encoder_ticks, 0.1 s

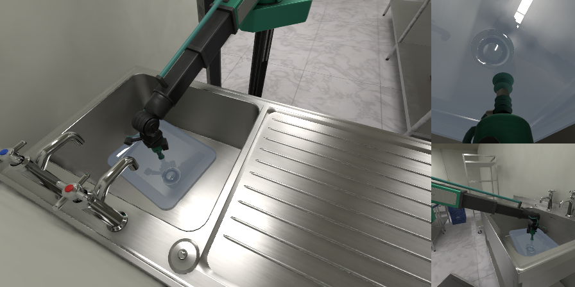R joints 55 70 160 160 0 -70 -140, 477 -619 118, 0 0 -100, -100 10 0, 0. Torso joints 698. Camera 966 -541 763, -58 18 -79, 34 94 -4
2679,2847,160,160,2048,1246,457,0,698

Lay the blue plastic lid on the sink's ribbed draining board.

2666,2885,146,146,2048,1209,441,0,698
